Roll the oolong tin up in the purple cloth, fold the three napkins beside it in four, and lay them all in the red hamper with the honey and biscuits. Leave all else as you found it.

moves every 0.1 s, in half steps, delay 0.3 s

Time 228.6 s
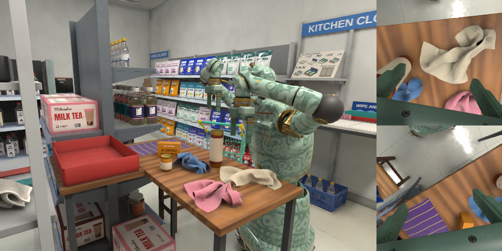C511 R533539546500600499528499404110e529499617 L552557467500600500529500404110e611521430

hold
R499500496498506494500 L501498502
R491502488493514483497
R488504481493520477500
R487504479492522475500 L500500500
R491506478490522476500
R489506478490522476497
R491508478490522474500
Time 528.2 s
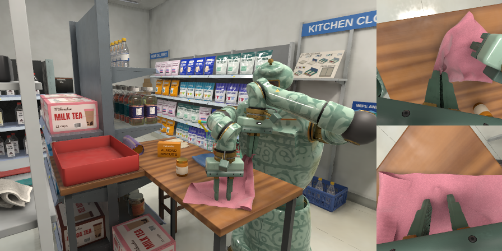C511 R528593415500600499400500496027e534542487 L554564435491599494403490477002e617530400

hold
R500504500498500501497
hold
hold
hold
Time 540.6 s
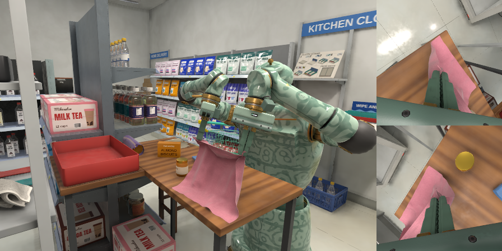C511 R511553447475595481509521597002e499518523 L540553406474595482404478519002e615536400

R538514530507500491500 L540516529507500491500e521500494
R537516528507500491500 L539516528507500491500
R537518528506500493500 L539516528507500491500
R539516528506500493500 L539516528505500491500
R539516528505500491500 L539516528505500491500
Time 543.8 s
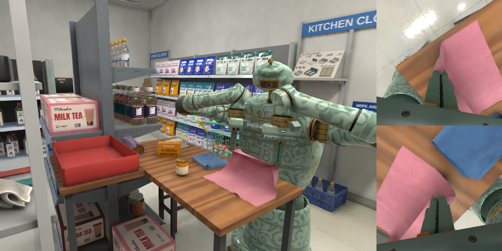C511 R545569470495600496511504599002e496530520 L574569429495600497402496519002e636535395

R482512488 L481512486e488516498
R482516488501500497500 L482516488500500500500e489514500
R482520488 L483518490502500499500e489516500
R482520488 L482520488
R482522488502500499500 L481522486501500497500
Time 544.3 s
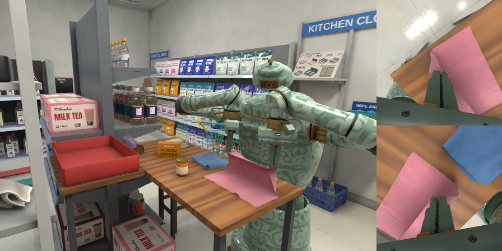C511 R540571466496600497511503599002e495532520 L569571425496600497402497522002e632539395

R482522488 L481522486
R480524487501500497500 L482524488
R480524487 L481524486501500497500
R480526487501502497500 L481524486
R482524488 L482524488
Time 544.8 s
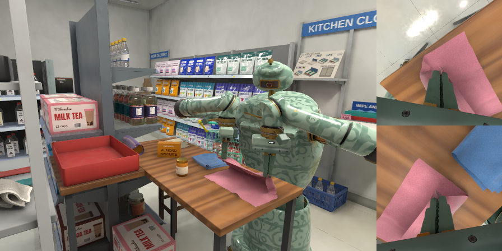C511 R535577462498600499511501599002e494536521 L564577421498600499402499522002e629544395

R483522490502500499500 L482522488500500500500
R485520489 L485520489
R485520489 L485520489
R486516493 L487518490
R492510497 L493510494
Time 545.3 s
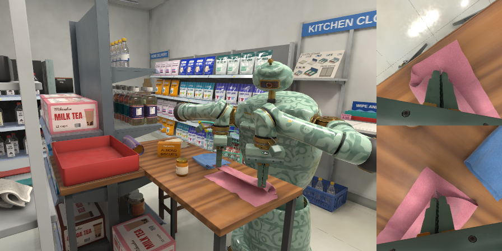C511 R530583459500600500512500599002e494539521 L559583418500600500402500522002e625548396

R497502499
hold
hold
hold
hold
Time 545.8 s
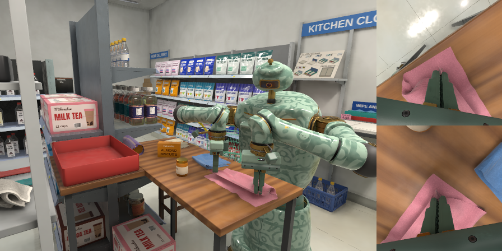C511 R527587457500600500512500599002e494541520 L556587416500600500402500522002e624552396

R516472502 L516472502500508500500
R532448505 L532446505500514500500
R538440509 L538440509500516500500
R533448513 L532448511499514498500e525454497
R525456514 L527458513501510497500e519458499
R524462516 L526462516e520460501
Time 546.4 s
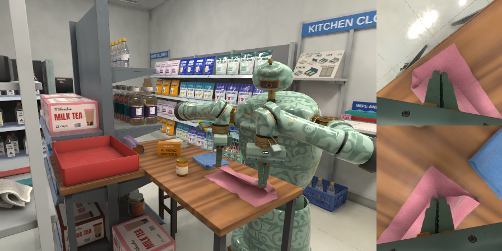C511 R532579458500600500512500599002e496536519 L561579416499600500405499530002e628546395

R524466516 L524466516e516464502
R521470515 L521468515e519462503
R519476516 L521474515e519466503
R519480514 L520478513e516478502
R512488508 L512488508
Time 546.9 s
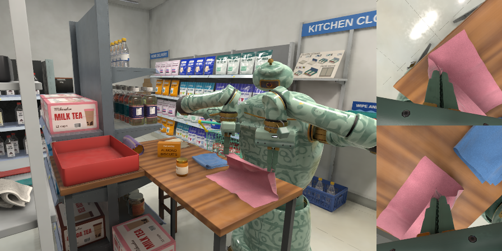C511 R538569461500600500512500599002e497531518 L567570420500600500406500534002e632537395

hold
R501500502
hold
hold
hold
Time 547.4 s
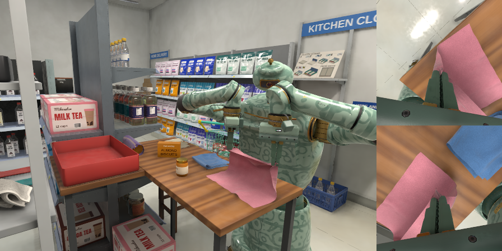C511 R541566463500600500512500599002e498528518 L570566422500600500406500534002e635532396

R499498503
hold
hold
hold
hold
hold
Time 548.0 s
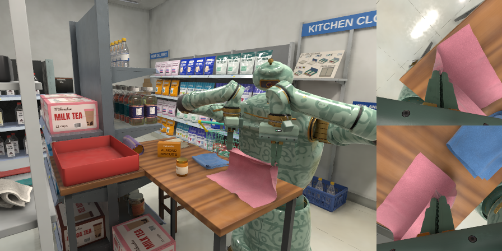C511 R541566463500600500512500599002e498528518 L570566422500600500406500534002e635532396

R498508501500504500500 L491510493500502500500
R497518499500508500500 L480522487500504500500
R494522496500510500500 L474528482498504501500
R491520495500508500500 L476526484498504501500
R489520494 L480524487
R486520493500502500500 L480522488
R484520491 L480520488
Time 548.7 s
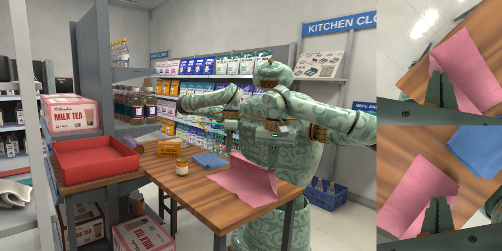C511 R540570462500600500517500599002e497531518 L566571419500600500407500536002e631537395

R481520490 L483520490
R481520490 L484520491
R481520490 L484520491
R484520491 L486518491
R486522493 L488520492
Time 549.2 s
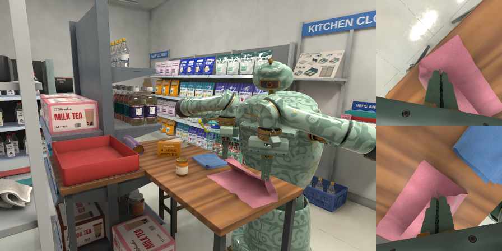C511 R536575460500600500519500598002e496534519 L561577416500600500407500537002e628541395

R487522494 L489520494
R487520494 L489520494
R490520496 L489518494
R492520497 L491518495
R495512498 L495512498
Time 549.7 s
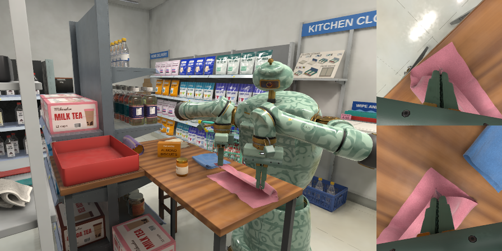C511 R531582457500600500519500598002e495538519 L556583413500600500407500537002e624546396

R498504501
hold
hold
hold
R494506496 L496504495
